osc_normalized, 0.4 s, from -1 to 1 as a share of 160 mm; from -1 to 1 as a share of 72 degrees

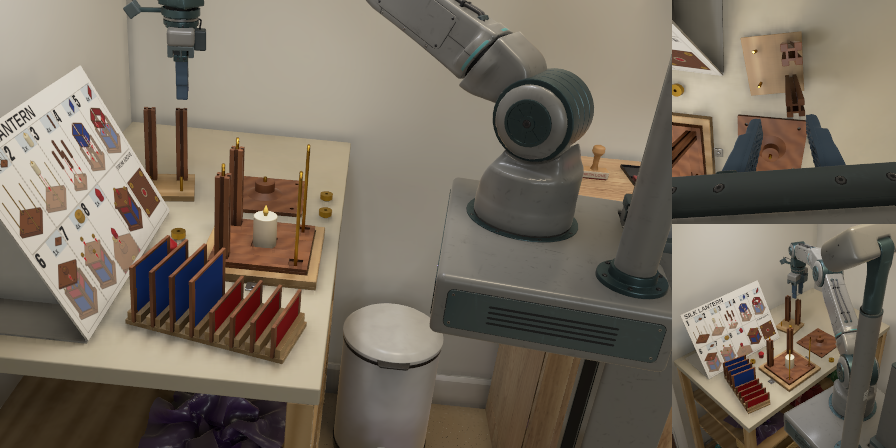R 699 -250 203, -1 0 -100, 35 -94 0, 43. Base. Camera 170 1045 619, 14 -89 -44, -98 -20 8

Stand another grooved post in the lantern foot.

[0.031, -0.045, -0.086, -0.001, -0.002, 0.001, 0.23, 0.000, 0.000, 0.000]
